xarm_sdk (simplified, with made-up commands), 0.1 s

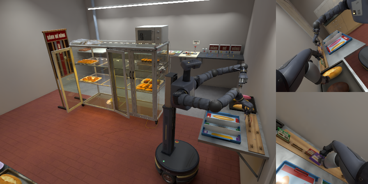R 593 21 135, 9 1 -100, 99 13 9, 0, tips 15 40 124, 23 54 125, 7 53 126, -10 40 59, -21 41 54. L 486 392 231, 4 -25 -97, -14 96 -26, 68, tips 15 -5 124, 24 -88 126, 6 -88 125, -10 -40 66, -21 -39 60. Base. Camera 564 -1518 959, -53 73 -42, 82 57 -5
right.set_servo_cartesian([593.5, 20.6, 134.8, 174.9, 0.0, 97.2])
right.set_gripper_position(0)
right.move_thumb(15.1, 40.2, 124.4)
right.move_index(23.1, 54.0, 125.0)
right.move_middle(6.5, 52.6, 125.7)
right.move_ring(-9.7, 40.4, 59.4)
right.move_little(-21.0, 40.6, 53.7)
left.set_servo_cartesian([486.4, 391.5, 231.0, -165.1, 0.0, -171.6])
left.set_gripper_position(599)
left.move_thumb(15.1, -5.5, 124.4)
left.move_index(23.7, -87.8, 125.6)
left.move_middle(5.8, -88.4, 125.3)
left.move_ring(-9.8, -40.2, 66.4)
left.move_little(-20.9, -38.8, 59.7)
base.move(0.0, 0.0, 0.0)

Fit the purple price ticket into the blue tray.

right.set_servo_cartesian([592.4, -28.5, 135.6, 175.4, 0.1, 96.7])
right.move_thumb(16.2, 55.8, 118.7)
right.move_index(21.8, 47.3, 122.3)
right.move_middle(5.7, 44.7, 121.9)
right.move_ring(-9.8, 41.3, 57.8)
right.move_little(-21.0, 40.5, 52.6)
left.set_servo_cartesian([486.3, 391.8, 231.3, -165.1, 0.1, -171.6])
left.move_thumb(15.3, -5.0, 124.3)
left.move_index(23.8, -87.1, 125.6)
left.move_middle(5.8, -87.8, 125.3)
left.move_ring(-9.9, -39.5, 65.9)
left.move_little(-21.4, -38.7, 59.5)
base.move(-0.1, 0.0, 0.0)
